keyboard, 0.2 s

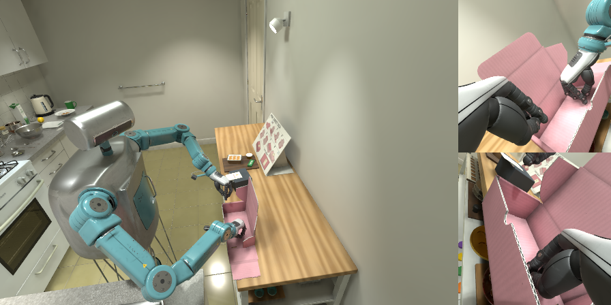R -13 896 710, 7 99 14, 62 -15 77, 0, tips 13 47 119, 24 45 124, 2 48 123. L -66 781 854, 16 95 -27, -89 26 38, 0, tips 14 -51 116, 24 -49 125, 3 -46 123. Base. Camera 911, -3 52 85, 100 6 0

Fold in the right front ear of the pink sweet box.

L> d7 f21 s37 i4 e5 j1
